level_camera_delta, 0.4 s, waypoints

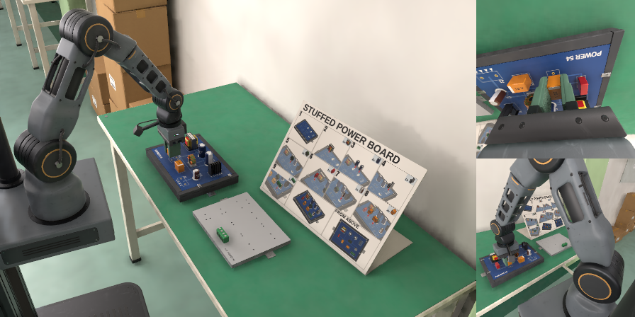R -198 839 1226, 0 100 0, -50 0 86, 19. Base. Camera 1703, 1 58 82, 100 -1 0

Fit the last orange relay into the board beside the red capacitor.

R502506499500500500481 B500500500
